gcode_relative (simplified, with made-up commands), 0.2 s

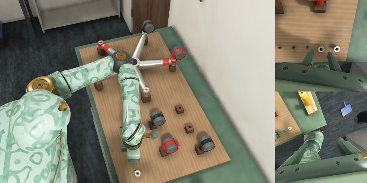R 332 -244 306, 0 0 -100, 0 -100 0, 110. L 391 69 79, 0 1 -100, -8 -100 -1, 44. Base. Camera 324 -441 1189, 10 60 -80, 99 -15 1

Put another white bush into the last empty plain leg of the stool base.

T2 G91 G1 X-0.6 Y0.0 Z-11.9
